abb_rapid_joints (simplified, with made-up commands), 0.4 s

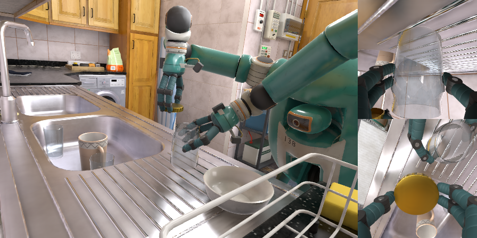R joints 99 79 -52 107 -78 105 -155, 474 -270 276, 0 0 -100, 87 49 0, 64, tips 0 -43 145, 12 38 146, -12 38 146. L joints 139 25 -111 112 -146 51 -154, 494 -170 199, 65 -49 -58, 60 80 0, 71, tips 0 46 146, 12 -43 147, -12 -42 147. Torso joints 412. Camera 895 253 417, -63 -73 -26, -77 64 9
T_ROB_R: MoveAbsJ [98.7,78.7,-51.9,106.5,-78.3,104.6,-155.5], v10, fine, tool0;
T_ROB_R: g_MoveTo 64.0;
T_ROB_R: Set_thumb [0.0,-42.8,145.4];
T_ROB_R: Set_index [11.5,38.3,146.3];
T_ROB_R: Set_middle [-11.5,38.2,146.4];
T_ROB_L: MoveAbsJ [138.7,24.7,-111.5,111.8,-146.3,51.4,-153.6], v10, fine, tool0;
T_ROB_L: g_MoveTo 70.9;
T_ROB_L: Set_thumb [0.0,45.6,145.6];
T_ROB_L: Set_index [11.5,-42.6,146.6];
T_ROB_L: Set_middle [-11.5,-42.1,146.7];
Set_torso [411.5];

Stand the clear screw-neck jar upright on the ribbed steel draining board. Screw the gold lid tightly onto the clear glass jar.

T_ROB_R: MoveAbsJ [98.7,78.6,-51.9,106.5,-78.3,104.7,-155.5], v10, fine, tool0;
T_ROB_R: g_MoveTo 49.3;
T_ROB_R: Set_thumb [0.0,-18.0,141.3];
T_ROB_R: Set_index [11.5,18.7,143.2];
T_ROB_R: Set_middle [-11.5,18.6,143.3];
T_ROB_L: MoveAbsJ [137.3,24.7,-111.5,112.5,-149.5,53.3,-152.0], v20, fine, tool0;
T_ROB_L: g_MoveTo 87.9;
T_ROB_L: Set_thumb [0.0,53.5,145.6];
T_ROB_L: Set_index [11.5,-52.0,146.6];
T_ROB_L: Set_middle [-11.5,-52.0,146.8];
